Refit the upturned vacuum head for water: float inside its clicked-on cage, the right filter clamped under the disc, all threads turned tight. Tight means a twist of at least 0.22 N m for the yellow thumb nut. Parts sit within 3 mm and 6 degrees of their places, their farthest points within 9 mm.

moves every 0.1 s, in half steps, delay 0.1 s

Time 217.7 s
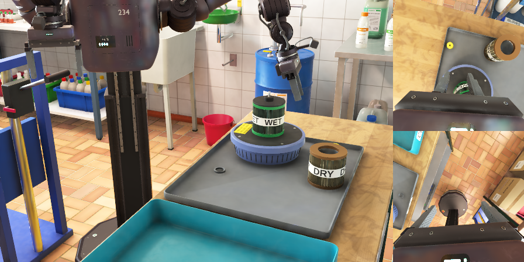C522 R408579541500600500401500490110e350500589 L585616597529595492475499403042e553528672

L550554509500426515500e522520435
L551554508497426514500e520528441
L550554503494426515500e519550452
L555558503490426513500
L557562504488426513500
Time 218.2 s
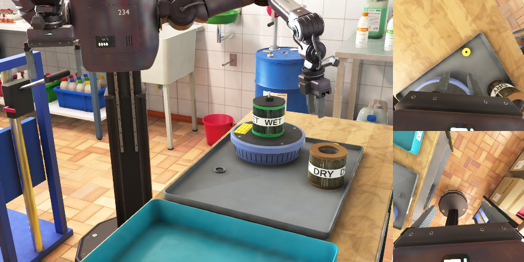C522 R408579541500600500401500490110e349500589 L599632598513599507545500411042e560538656

L555560503489434511500
L550558505491442507500
L537548504492458503500
L523532503495474502500
L509516504498486499500
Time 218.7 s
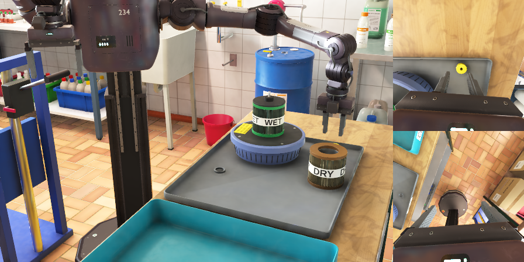C522 R408579541500600500401500490110e349500589 L614649598500600501587500451042e562562647

hold
hold
L497496503498500499500
hold
hold
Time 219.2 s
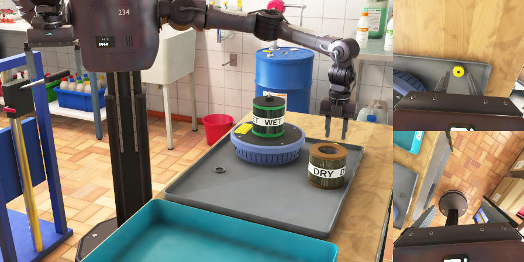C522 R408579541500600500401500490110e349500589 L615651598500600500590500457042e562564645

hold
hold
hold
L493496506
hold
hold
